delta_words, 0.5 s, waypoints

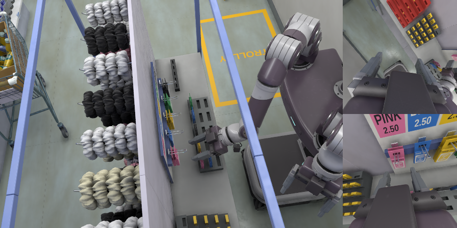R -37 1055 462, -86 50 -11, -13 0 99, 57. L 255 855 218, -24 92 -30, -79 0 62, 94. Base. Camera 1246, -10 86 51, 99 12 0

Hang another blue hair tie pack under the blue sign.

R right 77 down 75 away 20 tipaway 0 L right 0
